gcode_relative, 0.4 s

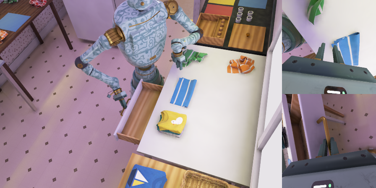R 254 -364 724, 74 -10 -66, -63 -44 -64, 12. L 315 126 885, 17 -1 -98, 98 0 17, 26. Base. Camera 1321 -726 2279, -55 27 -79, 56 82 -11

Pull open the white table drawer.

T1 G91 G1 X-8.2 Y-4.9 Z0.0 A0.0 B0.0 C0.0 S0.0
